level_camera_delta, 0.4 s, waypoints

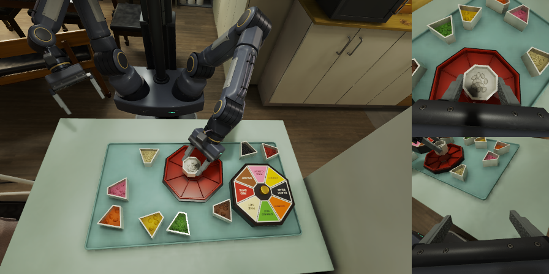R -370 567 475, 50 68 -54, -78 7 -62, 110. L 19 620 278, -42 81 -42, -70 0 71, 60. Base. Camera 1479, 9 84 53, 99 -10 0

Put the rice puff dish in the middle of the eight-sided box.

R500500500500500500500 L508506504500500500490 B500500500
